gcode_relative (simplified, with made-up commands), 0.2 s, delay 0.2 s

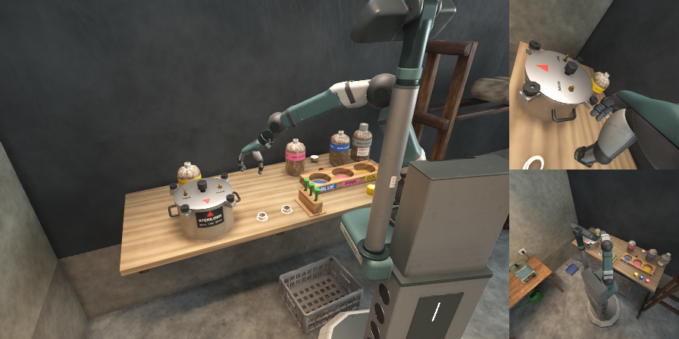R 367 494 223, 0 0 -100, 55 84 0, 62, tips 15 10 124, 23 87 125, 6 87 125. Base. Camera -665 557 762, 88 -6 -46, -9 -99 -4

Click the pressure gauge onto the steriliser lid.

G91 G1 X37.0 Y-31.4 Z3.3 A-0.3 B0.2 C-4.8 S62.0
